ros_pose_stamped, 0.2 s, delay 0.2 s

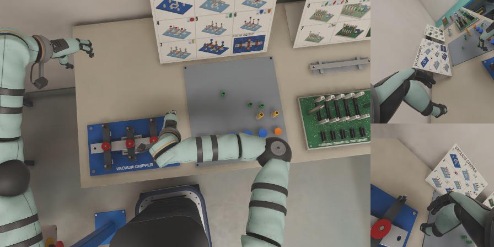R 467 -95 108, 0 1 -100, 96 -30 0, 30, tips 13 18 104, 20 60 105, 5 61 105. L 662 123 296, 0 0 -100, -49 87 0, 50, tips 13 -8 105, 20 -71 106, 5 -71 106. Base. Camera 308 -125 1042, 17 -2 -99, -15 -99 0
right_pose: {position: {x: 0.4666, y: -0.0948, z: 0.1081}, orientation: {x: -0.805, y: -0.593, z: -0.004, w: 0.002}}
right_gripper: {position: 0.0302}
right_thumb: {thumb_x: 0.0130, thumb_y: 0.0179, thumb_z: 0.1044}
right_index: {index_x: 0.0203, index_y: 0.0604, index_z: 0.1054}
right_middle: {middle_x: 0.0053, middle_y: 0.0611, middle_z: 0.1050}
left_pose: {position: {x: 0.6618, y: 0.1232, z: 0.2957}, orientation: {x: -0.253, y: 0.968, z: -0.001, w: 0.002}}
left_gripper: {position: 0.0500}
left_thumb: {thumb_x: 0.0126, thumb_y: -0.0081, thumb_z: 0.1046}
left_index: {index_x: 0.0203, index_y: -0.0706, index_z: 0.1055}
left_middle: {middle_x: 0.0054, middle_y: -0.0707, middle_z: 0.1056}
base: {forward: 0.0000, left: 0.0000, turn_left: 0.000}

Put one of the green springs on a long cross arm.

right_pose: {position: {x: 0.5094, y: -0.1828, z: 0.0896}, orientation: {x: -0.831, y: -0.556, z: -0.001, w: 0.000}}
right_gripper: {position: 0.0300}
right_thumb: {thumb_x: 0.0129, thumb_y: 0.0182, thumb_z: 0.1044}
right_index: {index_x: 0.0203, index_y: 0.0603, index_z: 0.1054}
right_middle: {middle_x: 0.0055, middle_y: 0.0605, middle_z: 0.1053}
left_pose: {position: {x: 0.6620, y: 0.1224, z: 0.2958}, orientation: {x: -0.253, y: 0.968, z: 0.000, w: 0.002}}
left_thumb: {thumb_x: 0.0127, thumb_y: -0.0078, thumb_z: 0.1046}
left_index: {index_x: 0.0203, index_y: -0.0712, index_z: 0.1055}
left_middle: {middle_x: 0.0054, middle_y: -0.0712, middle_z: 0.1057}
